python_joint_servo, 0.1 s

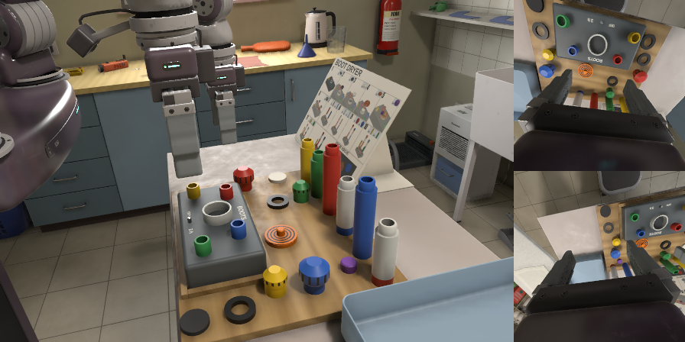R joints 12 2 15 126 0 37 -12, 335 -246 350, 0 0 -100, 0 100 0, 94. L joints -26 28 17 101 0 34 26, 415 14 269, 0 0 -100, 0 100 0, 94. Torso joints 886. Base. Camera 333 -693 538, 17 87 -46, 97 -23 -7
right.servo_j([0.201, 0.040, 0.261, 2.191, 0.001, 0.649, -0.203])
right.gripper.move(0.094)
left.servo_j([-0.458, 0.489, 0.296, 1.755, -0.001, 0.601, 0.459])
left.gripper.move(0.094)
torso.move(0.886)
base.move(0.000, 0.000, 0.000)

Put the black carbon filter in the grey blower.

right.servo_j([0.202, 0.042, 0.262, 2.189, 0.001, 0.649, -0.203])
left.servo_j([-0.458, 0.491, 0.296, 1.753, -0.001, 0.602, 0.458])
